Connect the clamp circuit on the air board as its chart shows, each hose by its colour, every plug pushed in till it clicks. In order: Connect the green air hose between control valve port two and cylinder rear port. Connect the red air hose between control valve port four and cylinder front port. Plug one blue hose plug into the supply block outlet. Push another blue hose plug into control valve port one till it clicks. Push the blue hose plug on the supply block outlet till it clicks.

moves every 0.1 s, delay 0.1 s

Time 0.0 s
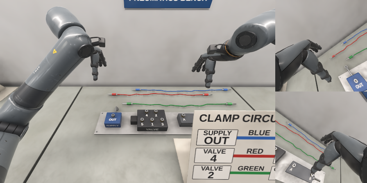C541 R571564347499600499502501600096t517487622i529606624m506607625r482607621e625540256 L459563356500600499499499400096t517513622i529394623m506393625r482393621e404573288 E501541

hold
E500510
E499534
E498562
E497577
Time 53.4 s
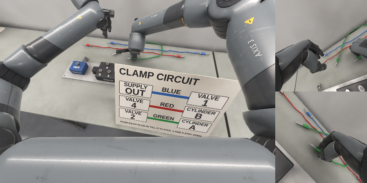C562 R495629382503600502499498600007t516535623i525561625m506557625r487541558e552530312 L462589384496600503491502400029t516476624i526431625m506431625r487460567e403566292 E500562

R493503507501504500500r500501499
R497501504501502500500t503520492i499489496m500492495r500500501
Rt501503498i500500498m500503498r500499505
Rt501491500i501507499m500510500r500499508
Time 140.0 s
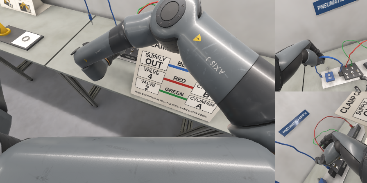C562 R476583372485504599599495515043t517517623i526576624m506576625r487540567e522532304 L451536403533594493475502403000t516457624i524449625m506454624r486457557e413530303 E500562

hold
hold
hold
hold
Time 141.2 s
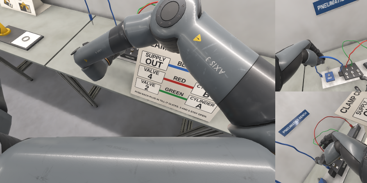C562 R476583372485504599599495515043t517517623i526576624m506576625r487540567e522532304 L451536403533594493475502403000t516457624i524449625m506454624r486457557e413530303 E500562

hold
hold
hold
hold
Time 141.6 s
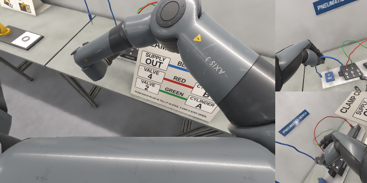C562 R476583372485504599599495515043t517517623i526576624m506576625r487540567e522532304 L451536403533594493475502403000t516457624i524449625m506454624r486457557e413530303 E500562

hold
hold
hold
hold
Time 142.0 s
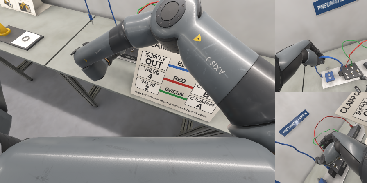C562 R476583372485504599599495515043t517517623i526576624m506576625r487540567e522532304 L451536403533594493475502403000t516457624i524449625m506454624r486457557e413530303 E500562

hold
hold
hold
hold
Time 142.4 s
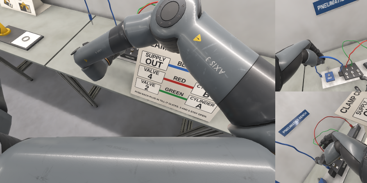C562 R476583372485504599599495515043t517517623i526576624m506576625r487540567e522532304 L451536403533594493475502403000t516457624i524449625m506454624r486457557e413530303 E500562

hold
hold
hold
hold
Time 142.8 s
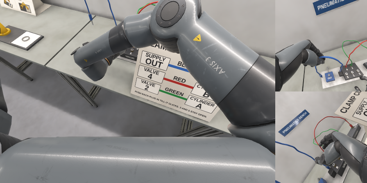C562 R476583372485504599599495515043t517517623i526576624m506576625r487540567e522532304 L451536403533594493475502403000t516457624i524449625m506454624r486457557e413530303 E500562

hold
L504494504
L508488509
L511481510
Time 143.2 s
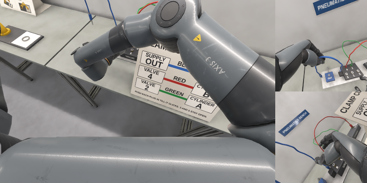C562 R476583372485504599599495515043t517517623i526576624m506576625r487540567e522532304 L452535404533594493475502403000t516457624i524449625m506454624r486457557e414529303 E500562

L510475508
L509471501
L509469495
L508470489
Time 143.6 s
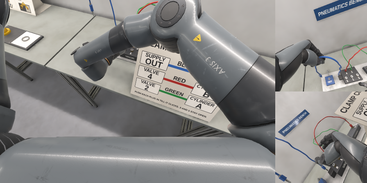C562 R476583372486504599599495515043t517517623i526576624m506576625r487540567e522532304 L456525406533594493474502403000t516457624i524449625m506454624r486457557e426520306 E500562

L508474486e495489495
L508479483e487494494
L508485482e483500494
L508491482
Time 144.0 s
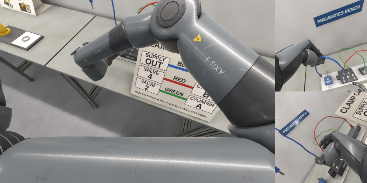C562 R476583372485504599599495515043t517517623i526576624m506576625r487540567e522532304 L460513400533594493475502403000t516457624i524449625m506454624r486457557e423515304 E500562

L508494483
L508497486
L507499490
L505499494
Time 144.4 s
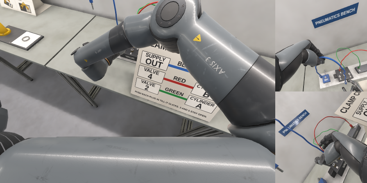C562 R476583372485504599599495515043t517517623i526576624m506576625r487540567e522532304 L463511393533594493475502403000t516457624i524449625m506454624r486457557e417518302 E500562

hold
L501500499
hold
hold
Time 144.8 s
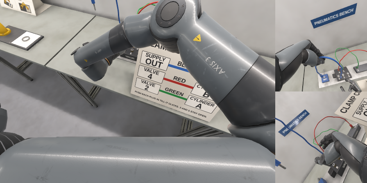C562 R476583372485504599599495515043t517517623i526576624m506576625r487540567e522532304 L464511392533594493475502403000t516457624i524449625m506454624r486457557e417518302 E500562

hold
hold
hold
hold
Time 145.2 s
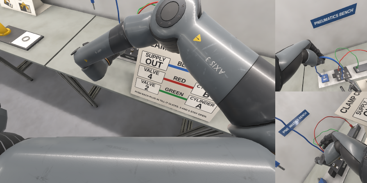C562 R476583372485504599599495515043t517517623i526576624m506576625r487540567e522532304 L464511392533594493475502403000t516457624i524449625m506454624r486457557e417518302 E500562

hold
hold
hold
hold
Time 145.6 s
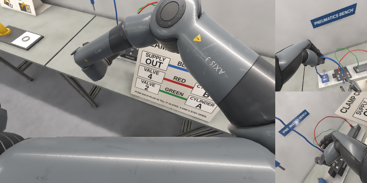C562 R476583372485504599599495515043t517517623i526576624m506576625r487540567e522532304 L464511392533594493475502403000t516457624i524449625m506454624r486457557e417518302 E500562

hold
hold
hold
hold
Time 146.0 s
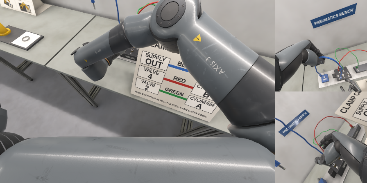C562 R476583372485504599599495515043t517517623i526576624m506576625r487540567e522532304 L464511392533594493475502403000t516457624i524449625m506454624r486457557e417518302 E500562

hold
hold
hold
hold
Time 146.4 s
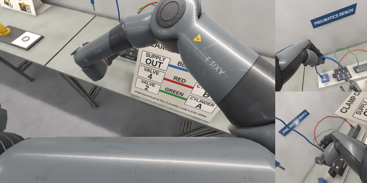C562 R476583372485504599599495515043t517517623i526576624m506576625r487540567e522532304 L464511392533594493475502403000t516457624i524449625m506454624r486457557e417518302 E500562

hold
hold
hold
hold
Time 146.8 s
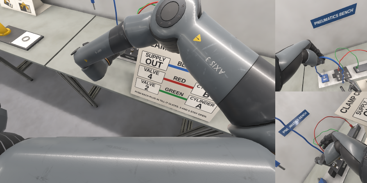C562 R476583372485504599599495515043t517517623i526576624m506576625r487540567e522532304 L464511392533594493475502403000t516457624i524449625m506454624r486457557e417518302 E500562

hold
hold
hold
hold
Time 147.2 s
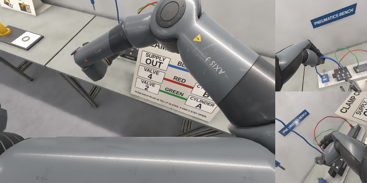C562 R476583372485504599599495515043t517517623i526576624m506576625r487540567e522532304 L464511392533594493475502403000t516457624i524449625m506454624r486457557e417518302 E500562

hold
hold
hold
hold
